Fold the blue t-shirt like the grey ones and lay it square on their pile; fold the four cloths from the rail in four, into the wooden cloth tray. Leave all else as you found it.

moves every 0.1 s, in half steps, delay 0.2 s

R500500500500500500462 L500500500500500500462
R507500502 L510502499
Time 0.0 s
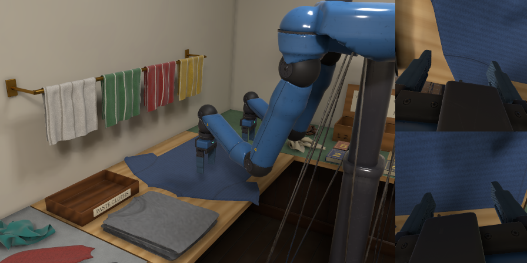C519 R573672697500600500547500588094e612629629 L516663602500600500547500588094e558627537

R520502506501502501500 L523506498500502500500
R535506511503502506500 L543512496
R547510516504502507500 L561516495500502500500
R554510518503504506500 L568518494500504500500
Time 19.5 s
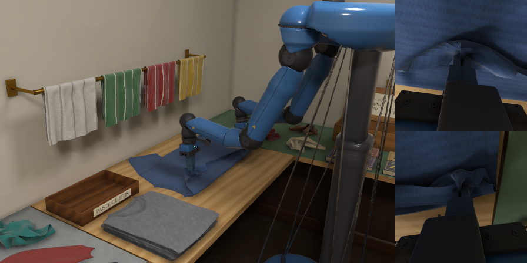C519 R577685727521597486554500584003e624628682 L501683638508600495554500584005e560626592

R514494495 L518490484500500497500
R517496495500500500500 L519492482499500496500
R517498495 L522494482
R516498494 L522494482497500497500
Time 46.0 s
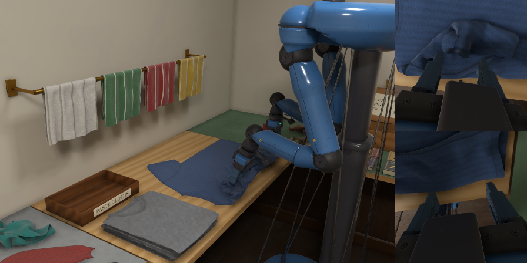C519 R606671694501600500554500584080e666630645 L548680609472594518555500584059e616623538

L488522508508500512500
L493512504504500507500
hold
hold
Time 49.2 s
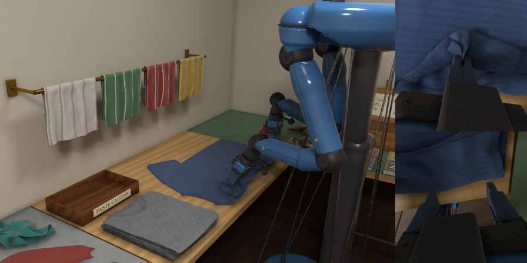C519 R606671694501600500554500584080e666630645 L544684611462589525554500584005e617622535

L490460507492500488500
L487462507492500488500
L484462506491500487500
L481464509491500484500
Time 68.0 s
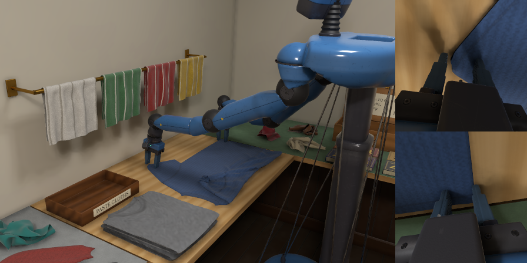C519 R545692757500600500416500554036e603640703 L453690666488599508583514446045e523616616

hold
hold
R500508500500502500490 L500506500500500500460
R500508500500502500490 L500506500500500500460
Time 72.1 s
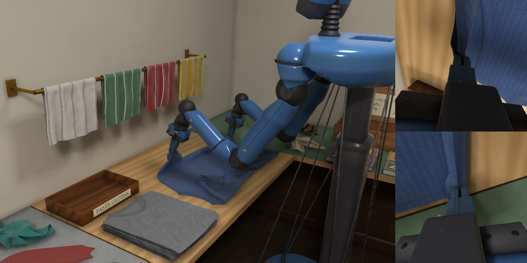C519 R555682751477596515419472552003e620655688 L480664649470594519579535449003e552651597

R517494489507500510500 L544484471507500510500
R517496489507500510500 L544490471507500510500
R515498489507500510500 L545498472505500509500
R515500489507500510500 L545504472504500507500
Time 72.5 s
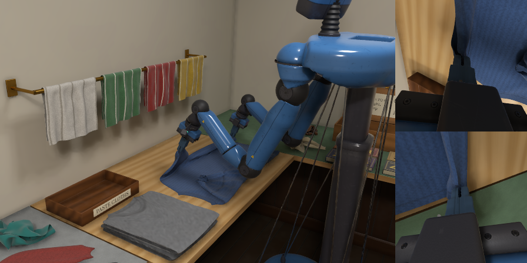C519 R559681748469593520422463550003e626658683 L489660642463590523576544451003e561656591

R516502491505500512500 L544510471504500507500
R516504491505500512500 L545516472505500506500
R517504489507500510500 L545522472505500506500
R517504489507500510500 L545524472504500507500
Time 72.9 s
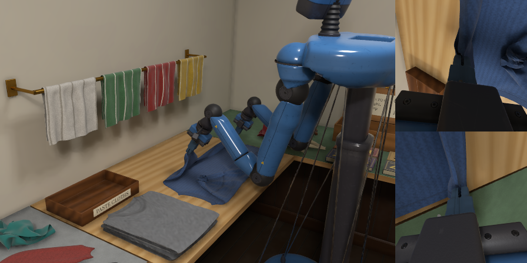C519 R562681746462589524425455548003e633661677 L499661636457587527573550453003e573661582

R516506491507500510500 L542526472504500507500
R513508491508500512500 L541526473504500507500
R513508491508500512500 L541526473504500507500
R514506492507500510500 L539528475503500506500
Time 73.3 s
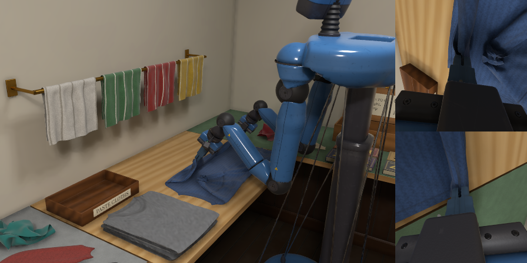C519 R566682744455585529429447546003e639662670 L509666629453583530570555455003e587663571

R512506492507500510500 L538532476504500504500
R510510493507500510500 L536536477505502506500
R512512492507500510500 L536538477504502507500
R512510492507500510500 L533536477503500506500
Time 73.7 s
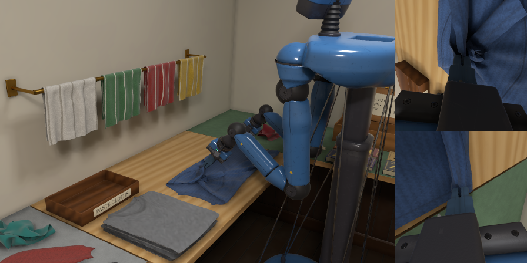C519 R568684742448579533433439542003e645663663 L518672624450580532568559456003e601661559

R509508495505500509500 L528532483504500504500
R506506497503502506500 L517524489503500503500
L509514495
R500502500501500501500
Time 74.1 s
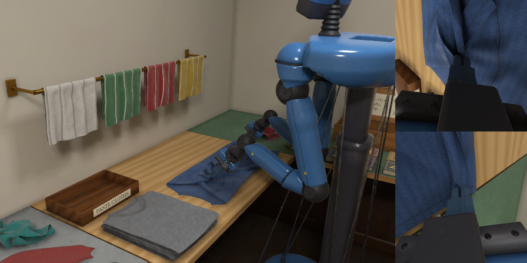C519 R571686741443573537438432539003e650663657 L525680619447577534565564458003e613657548

hold
hold
hold
hold
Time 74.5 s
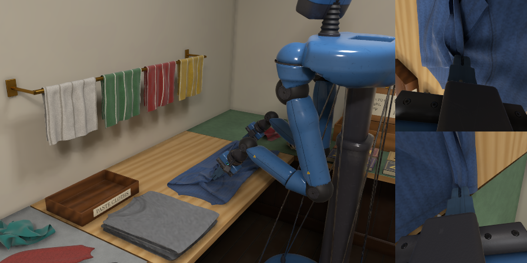C519 R571687740442572537439431539003e651663655 L526682619446577535564564458003e615656546

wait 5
R504500499 L504500496
R507500496501500501500 L510502493501500501500
R513500493503500503500 L517504489
R514500492501500504500 L520506487
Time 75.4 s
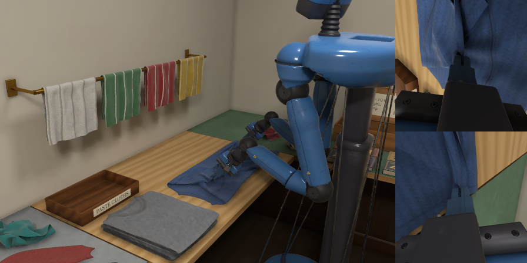C519 R571687740442572537439431539003e651663655 L526682618446577534565564458003e615655546

R514502492 L520510487
R513506493 L519514491
R510508496 L513514493
R506508497 L509512495
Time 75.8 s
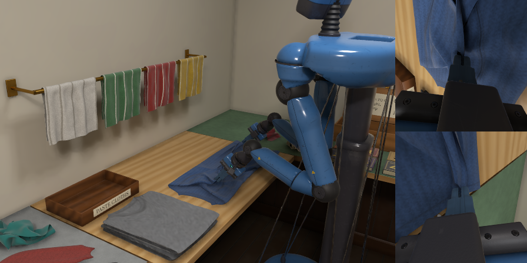C519 R574687739441571538440429538003e653662652 L530683616446576535564564458003e619653541

hold
hold
L500500500
hold
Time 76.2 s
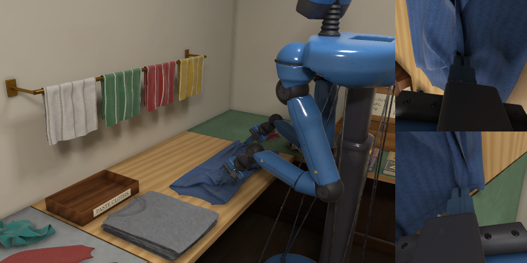C519 R576688738441571538440429538003e654662650 L532686615446576535564564458003e621651538

R501500499500500500511 L500500500500500500512
hold
hold
hold
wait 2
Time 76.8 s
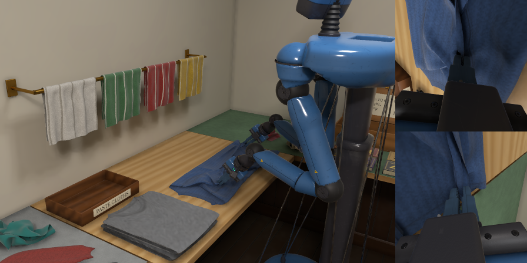C519 R576688738441571538440430538014e654662650 L532686615446577535564564458005e621651538

hold
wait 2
R503496500 L504496499499500499500
R507492496499500496500 L506492497499500496500
R509490495497500494500 L507490496497500494500
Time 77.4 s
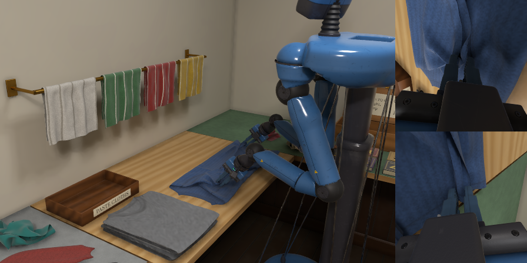C519 R576688738441571538440429538014e654662650 L532686615446576535564564458015e621651538

R507488493497500494500 L507490496495500494500
R506492495 L506492497
R501496499499500499500
hold
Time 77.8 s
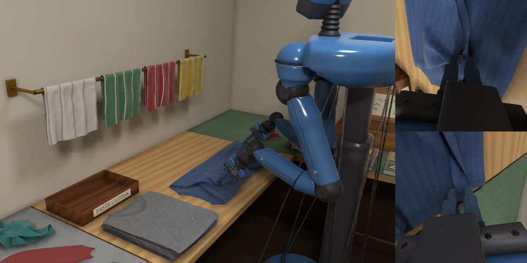C519 R578686737443573537438432539014e654662650 L534684614449579533566561457015e620651539

hold
hold
R500492500 L500494500
R500478500e500482500 L500480500e500482503
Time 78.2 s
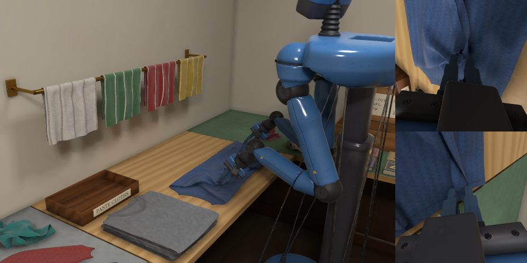C519 R578686737444574536438433540014e654662650 L534684614449580533567560456015e620652539

R500464500e500464500 L500462500e500464503
R500454500e499456501 L500452500e500458503
R501452499e499460501 L501452499e499460501
R500456500e499460501 L500456500e499462501
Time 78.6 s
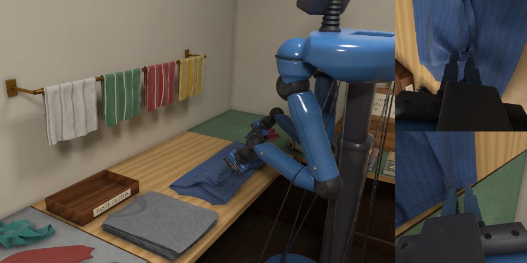C519 R578680737444574536438433540014e653658651 L534678614449580533567560456015e620648539

R500462500e500460500 L500462500e500460500
R500472500e501460499 L500472500e501458499
R500488500e503474497 Le501474499
R500498500
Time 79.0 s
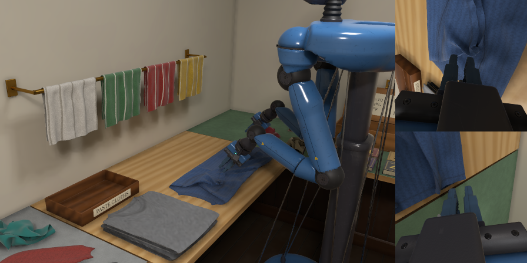C519 R578671737443574536438433540014e653649651 L534668614449580533567560456015e619639539

hold
hold
hold
L497498503502494496512
L494498505502488490500
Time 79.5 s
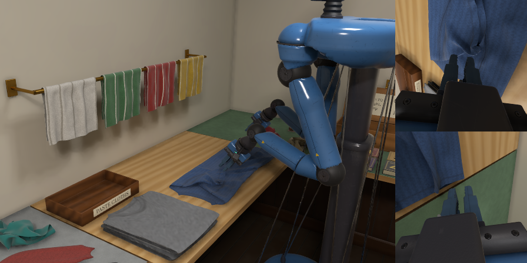C519 R578670737444574536438433540014e654646650 L534668614449580533567560456015e620636539

L491502508502484487500
L488504511501480486500
L488504514501478483500
L488502514502476482500
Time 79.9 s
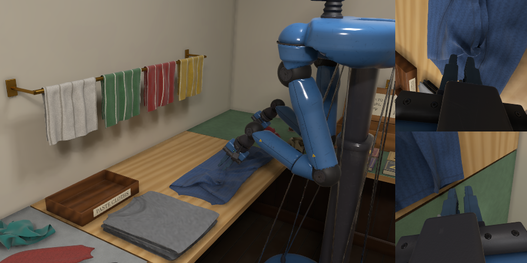C519 R578670736443574536438433540014e654646650 L533668615451582530573557463022e616638542

L488502511501476483500
L488504511501478483500
L490504512502478482500
L488504514502476482500
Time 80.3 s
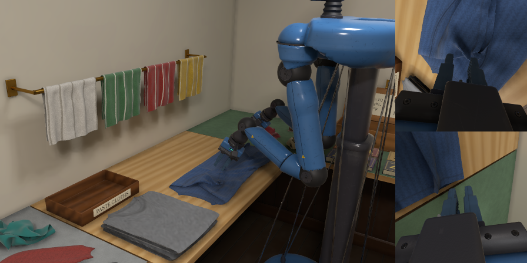C519 R578670737444574536438433540014e653646650 L530669618458588522585547478027e608643550

L488506514501476483500
L488506514501478483500
L489506515502478485500
L488506514502478485500
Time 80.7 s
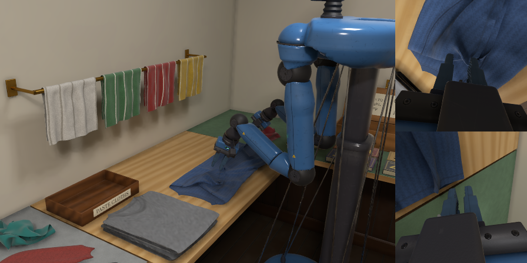C519 R578670737444574536438433540014e654646650 L528670620466593517594535494027e600646558

L488506514502478482500
L488506514502476482500
L488508514499476484500
L488510517499478484500
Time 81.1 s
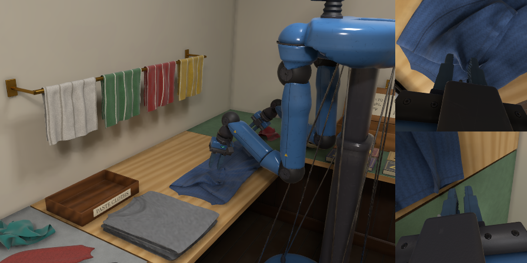C519 R578670737443574536438433540014e654646650 L525672624476596513597522511027e593647566

L487514518496478484500
L485518516492478483500
L487524515492478483500
L488530514494478484500
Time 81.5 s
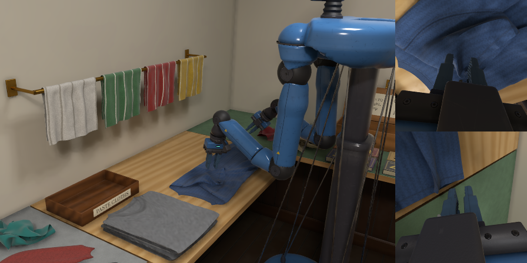C519 R578670737444574536438433540014e653646650 L523674627486599508595511528027e585647573

L493536510493482487500
L497538506496486490500
L500536500497492494500
L500530500
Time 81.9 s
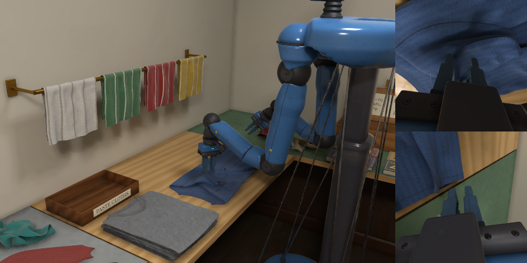C519 R578670737444574536438433540014e653646650 L520681630498600501590501543027e579646579

L500518500
hold
hold
hold
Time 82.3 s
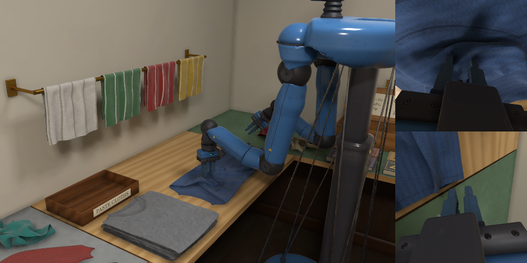C519 R578670737444574536438433540014e653646650 L520688630501600500589500546027e578646579

L500502500
L500504500
hold
L501504501
hold
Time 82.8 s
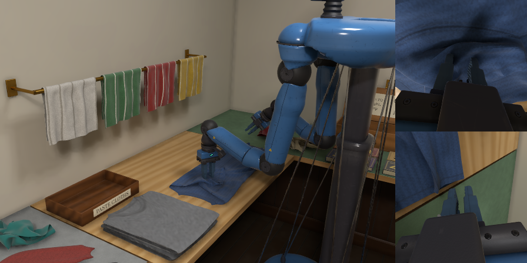C519 R578670737444574536438433540014e653646650 L520688630500600500589500546027e578646579

L501504499
hold
L500504500
hold
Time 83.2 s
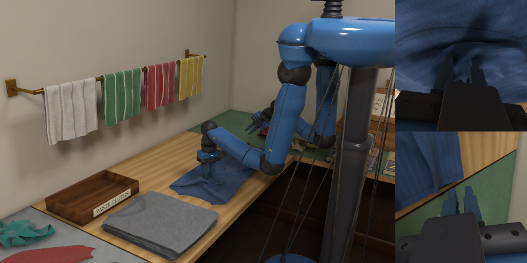C519 R578670737444574536438433540014e653646650 L520689630500600500589500546027e579646579

L500502500
hold
hold
L500488500501500501500
L500474500503500503500
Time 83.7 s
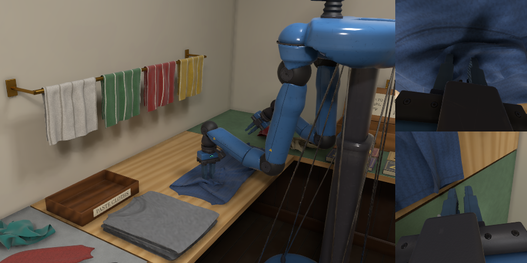C519 R578670737443574536438433540014e653646650 L520689630500600500589500546027e579646579

L500458500503500503500
L500448500503500506500
L500452500503500506500
L501466499
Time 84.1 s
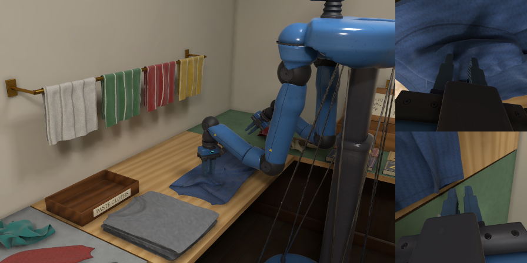C519 R578670737444574536438433540014e653646650 L520682630498600502589501546027e579646579

L500482500501500501500
hold
hold
hold
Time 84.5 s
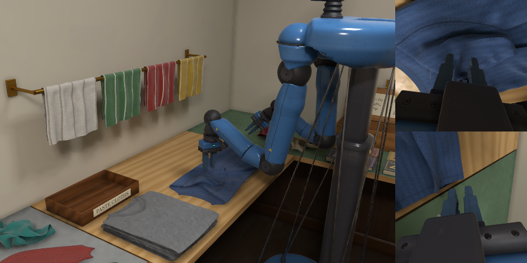C519 R578670737444574536438433540014e653646650 L520676630495600503589503546027e579646579

R500490500e500492500 L500492500e499492501
R500476500e500476500 L500476500e499476501
R500462500e500462500 L500460500e499462501
R501456499e500458500 L500454500e499458501
R501458499e500460500 L500458500e500460500
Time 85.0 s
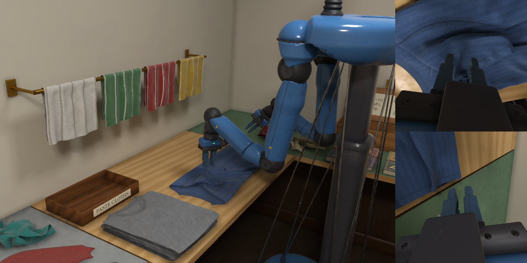C519 R578666737444574536438433540014e653644650 L520672630496600503589502546027e578644579

R500470500e500464500 L500470500e501466499
R500486500
hold
R500500500
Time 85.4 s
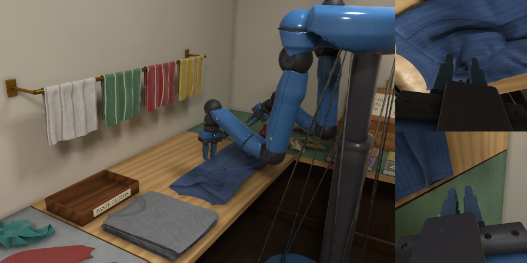C519 R578658737444574536438433540014e653635650 L520664630495600503589503546027e578635579

hold
hold
R493502487497506497520 L494500505500494500508
R487506474492512494500 L487502515500486500500
R479512460488518492500 L478506523499478499500
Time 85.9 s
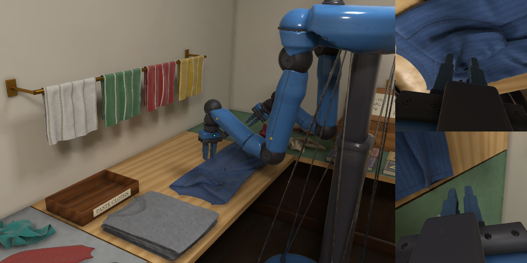C519 R578659737444574536438433540014e654635650 L520665630496600503589502546027e578635579

R472516447485522492500 L471510530499474499500
R470516441483522491500 L468510533501472499500
R471516442482522489500 L470508533501470499500
R471516442481524491500 L470508533499470499500
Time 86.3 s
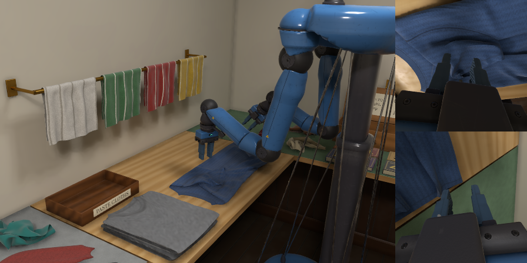C519 R573661728452580537440440553034e656635652 L516666635496600502581502559035e574634583

R471516439481524491500 L470510533500470500500
R471516439482524489500 L470510533501470499500
R470516441483522491500 L470508533501472499500
R470516441482522492500 L469508534500472500500
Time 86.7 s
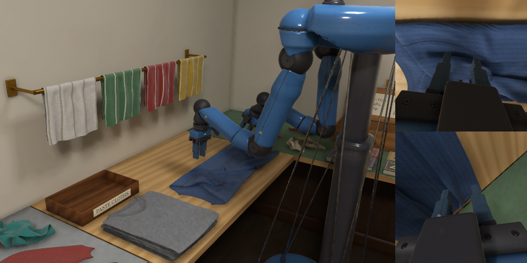C519 R567665715465588533448453571034e654635657 L509668643496600501565502576035e567631590

R471514439481524491500 L470510533500470500500
R470514441482524489500 L470508533501470499500
R470514441482522489500 L470508533501472499500
R470514438481522491500 L470508533500472500500
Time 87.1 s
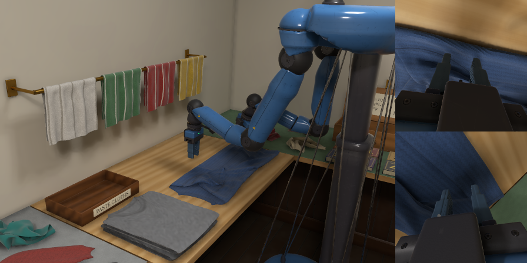C519 R560668702477594526459466585034e646636661 L502671650497600500546501589035e561628596

R470514438481524491500 L470510533500470500500
R470514438482524489500 L470508533501470499500
R470514438482524489500 L470508533501472499500
R470514438482522492500 L469508531500472500500
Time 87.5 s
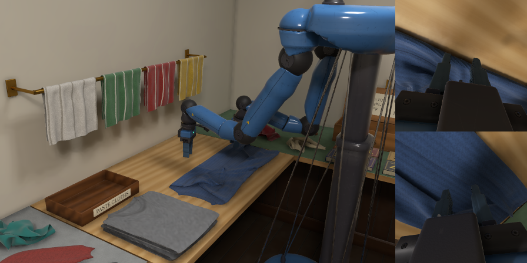C519 R553672688488598516473481595034e636635663 L495673657498600500525501597035e554623603

R471512442482522492500 L472508531500472500500
R476510454485518492500 L476506527501476499500
R483506467489512494500 L482504519501484499500
R491502481494506497500 L491502508500492500500
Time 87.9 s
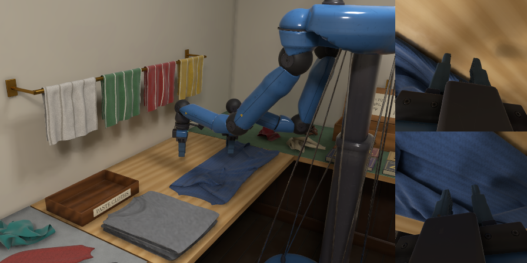C519 R547675675497600505490495599034e626633663 L489675665499600499503501600035e547616610

R499500493
hold
hold
hold
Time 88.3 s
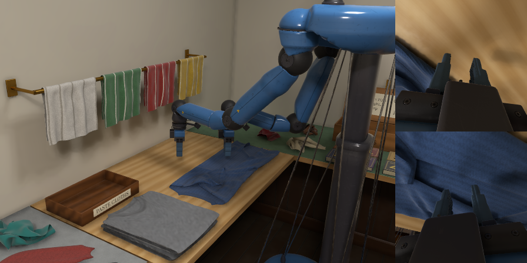C519 R544676670501600500496500600034e622632663 L486676667500600499496501600035e544612613

hold
R499500501
R500500503
hold
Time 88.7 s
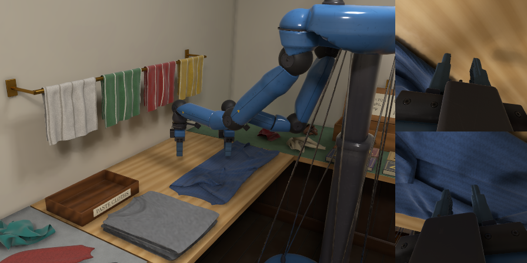C519 R544676670501600500496500600034e622632663 L486676667500600500496500600035e544612612

hold
hold
B500499497
B499498488
B497496475
